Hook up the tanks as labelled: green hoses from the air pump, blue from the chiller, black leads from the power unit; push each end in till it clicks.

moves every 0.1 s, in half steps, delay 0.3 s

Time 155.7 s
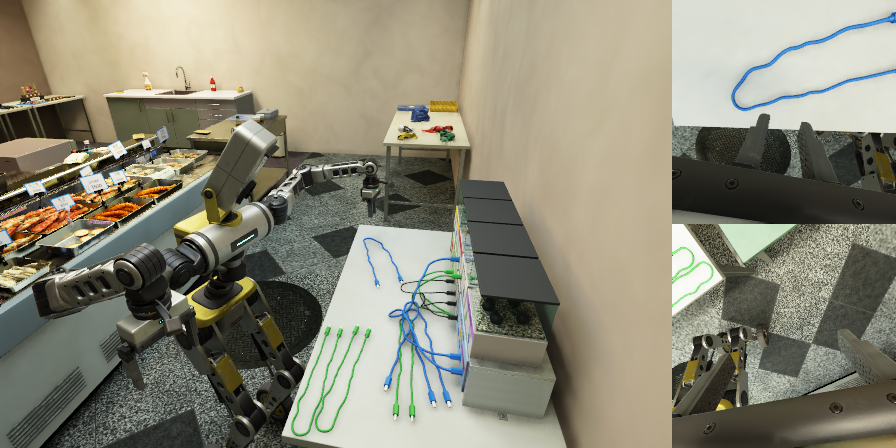C527 R417641382500600500448500414110e358619408 L535684629507600497458500409031e462641639

L502524442488532484500e484512504
L500524443487532485500e486514503
L500524443485534486500
L500524443483534487500
L502524442483532487500
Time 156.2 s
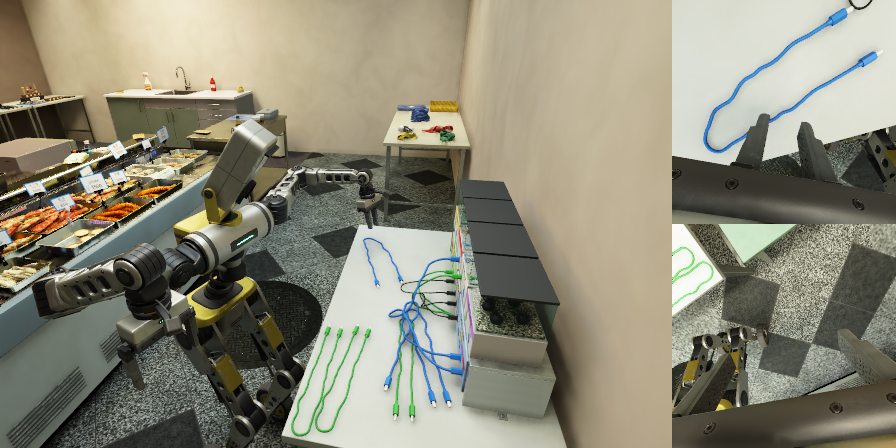C527 R417641382500600500448500414110e358619408 L535691611520596482431500428031e455643640

L503526443484532488500
L500528443482532489500
L500528443481532490500
L501528444482532492500
L502530446482534492500
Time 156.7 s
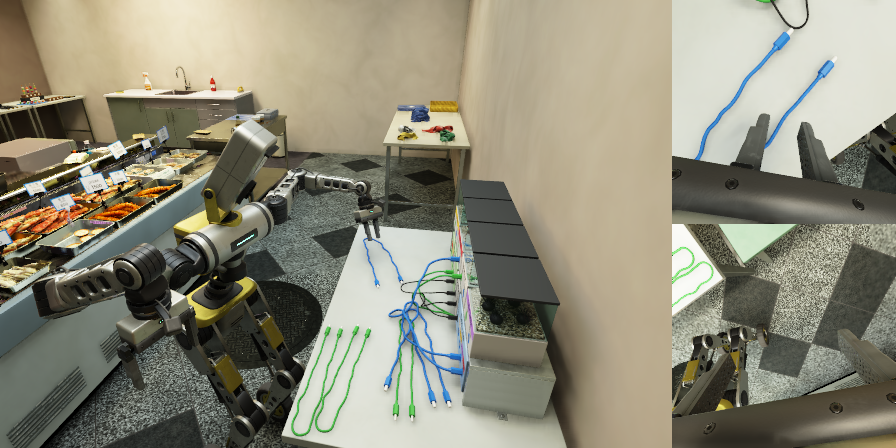C527 R417641382500600500448500414110e358619408 L535697597522590463414500449031e455644641

L502532446481534495500
L502534446481532495500
L501538444482530496500
L501542449485526497500
L500540463490516499500
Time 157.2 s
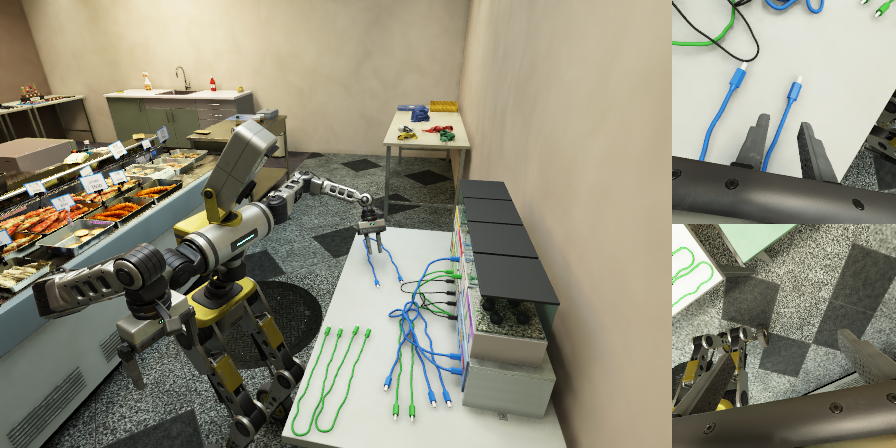C527 R417641382500600500448500414110e358619408 L535705582513581442402500478031e461647639

L500532479
L500518491499502498500
hold
L498500501500500500500
L498500501
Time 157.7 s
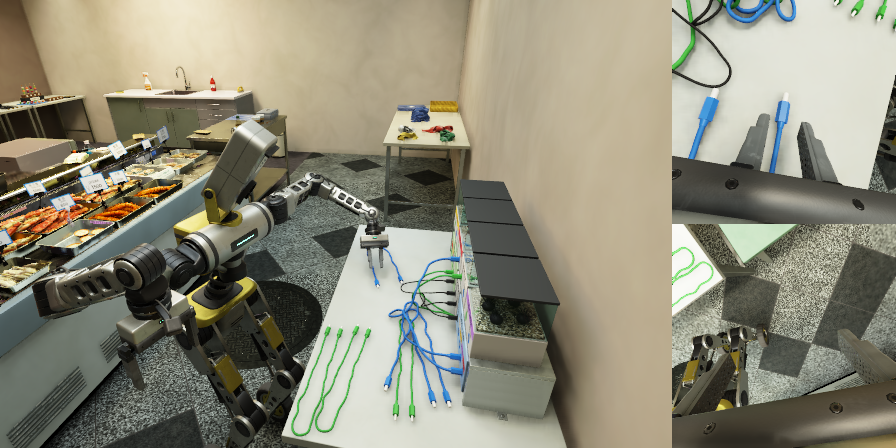C527 R417641382500600500448500414110e358619408 L535715572504574433400500494031e471648635

L499502498
L500510488
L502520478
L503538469
L503552464
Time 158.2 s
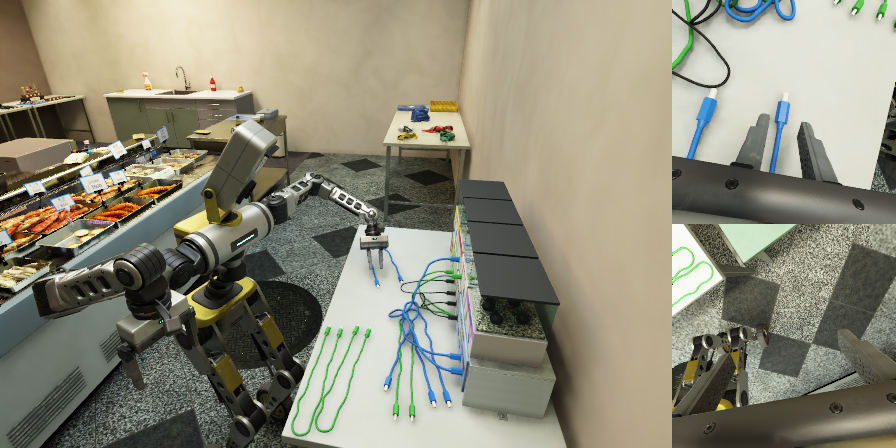C527 R417641382500600500448500414110e358619408 L535715572504574433400500494031e471648635

L502550476
L501536490
L499518498
L500506500
hold
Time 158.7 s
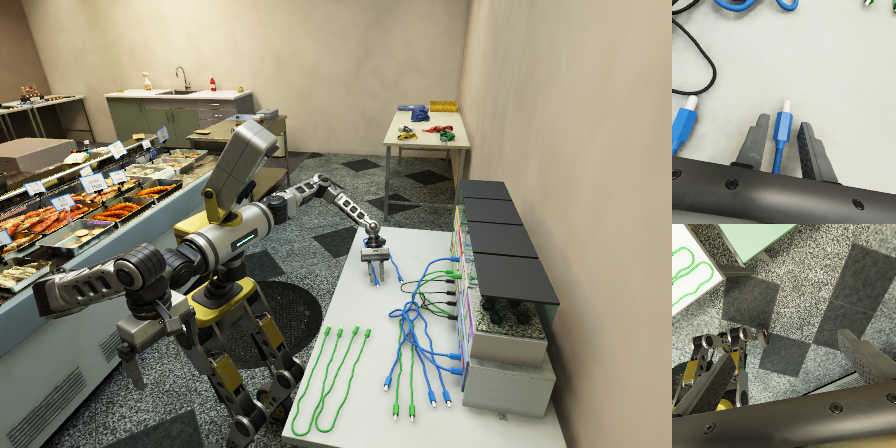C527 R417641382500600500448500414110e358619408 L536726565504574433400500494031e478648632

L500502500500500500469
hold
hold
hold
hold
